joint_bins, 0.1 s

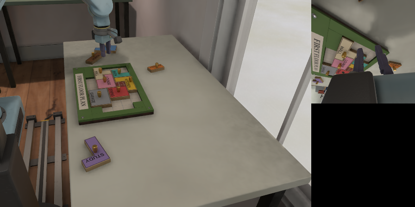R joints 40 42 -18 100 7 47 -126, 388 -418 78, 1 -1 -100, 72 -70 1, 26. Torso joints 526. Base. Camera -656 -313 537, 78 -26 -57, -29 -96 4

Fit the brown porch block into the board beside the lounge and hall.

118 132 123 122 131 133 131 93 127 128 128 128
